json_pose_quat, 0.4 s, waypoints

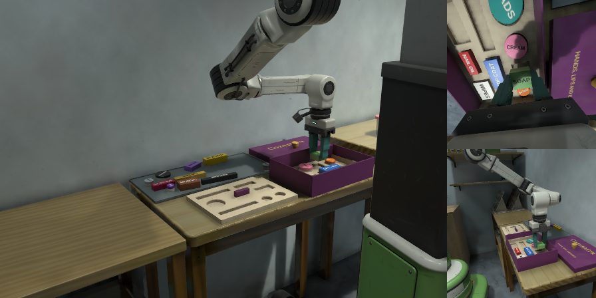R 641 -257 63, -1 0 -100, 98 22 -1, 39. Base. Camera -523 523 535, 89 -33 -31, -36 -93 -2
{"arm": {"position": [0.641, -0.257, 0.063], "rotation": [0.005, -0.626, -0.780, 0.004], "gripper": 0.039}, "base": [0.000, 0.000, 0.000]}

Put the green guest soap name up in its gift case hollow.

{"arm": {"position": [0.640, -0.259, 0.051], "rotation": [-0.001, -0.626, -0.780, -0.001], "gripper": 0.036}}
